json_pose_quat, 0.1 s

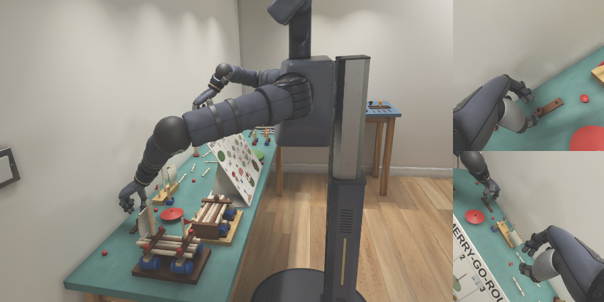R 450 -150 313, 0 0 -100, 90 43 0, 20, tips 16 30 124, 24 64 126, 7 64 125, -10 40 66, -22 39 59. L 628 195 66, 0 0 -100, -100 -3 0, 28, tips 15 -26 124, 24 -68 126, 6 -69 125, -10 -41 66, -21 -39 60. Base. Camera 31 1064 620, 25 -91 -33, -97 -24 -7
{"right": {"position": [0.450, -0.150, 0.313], "rotation": [0.000, 0.533, 0.846, -0.002], "gripper": 0.020, "thumb": [0.016, 0.030, 0.124], "index": [0.024, 0.064, 0.126], "middle": [0.007, 0.064, 0.125], "ring": [-0.010, 0.040, 0.066], "little": [-0.022, 0.039, 0.059]}, "left": {"position": [0.628, 0.195, 0.066], "rotation": [0.002, 0.718, -0.696, 0.000], "gripper": 0.028, "thumb": [0.015, -0.026, 0.124], "index": [0.024, -0.068, 0.126], "middle": [0.006, -0.069, 0.125], "ring": [-0.010, -0.041, 0.066], "little": [-0.021, -0.039, 0.060]}, "base": [0.000, 0.000, 0.000]}

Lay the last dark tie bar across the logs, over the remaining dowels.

{"right": {"thumb": [0.015, 0.030, 0.124], "little": [-0.021, 0.040, 0.059]}, "left": {"position": [0.627, 0.196, 0.040], "rotation": [0.002, 0.718, -0.696, 0.002], "gripper": 0.026, "thumb": [0.015, -0.028, 0.124], "index": [0.024, -0.065, 0.126], "middle": [0.006, -0.066, 0.125], "ring": [-0.010, -0.041, 0.065]}}
